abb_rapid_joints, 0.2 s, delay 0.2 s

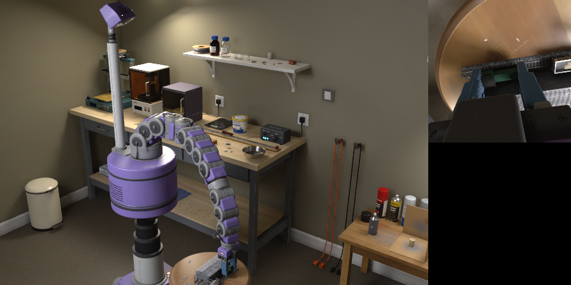R joints 70 31 15 11 4 14 -22, 9 -609 772, 1 -1 -100, -99 -13 -1, 50. Torso joints 228. Base. Camera -1218 -1821 2040, 64 68 -36, 73 -69 -1
MoveAbsJ [70.3,31.3,15.5,10.8,4.0,14.3,-21.7], vmax, fine, tool0;
g_MoveTo 49.9;
Set_torso [227.7];
Set_base [0.0,0.0,0.0];

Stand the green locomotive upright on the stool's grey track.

MoveAbsJ [70.4,31.4,15.4,10.7,4.2,14.5,-21.7], vmax, fine, tool0;
g_MoveTo 62.9;
Set_base [0.0,-0.1,0.0];
